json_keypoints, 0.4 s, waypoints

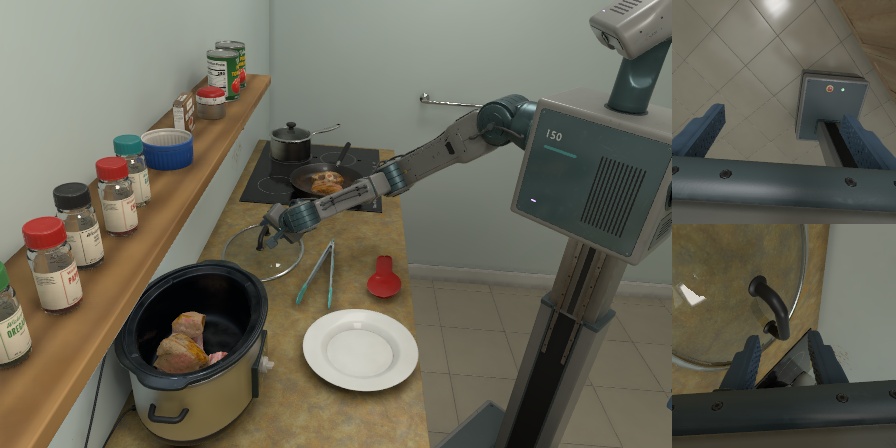R 420 -698 103, -9 -80 -59, 48 -55 68, 44. L 450 378 320, 0 0 -100, 0 -100 0, 110. Camera 1176 353 873, -60 -62 -50, -74 67 6
{"right": {"points": [430.0, -601.4, 174.0, 404.4, -680.0, 81.2, 435.0, -715.5, 125.2]}, "left": {"points": [450.7, 378.1, 439.8, 450.4, 313.0, 319.9, 450.4, 443.0, 319.7]}}

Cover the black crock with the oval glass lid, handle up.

{"right": {"points": [422.3, -649.3, 139.2, 396.7, -727.9, 46.5, 427.3, -763.4, 90.4]}, "left": {"points": [450.5, 377.8, 439.9, 450.3, 312.7, 320.0, 450.3, 442.7, 319.9]}}
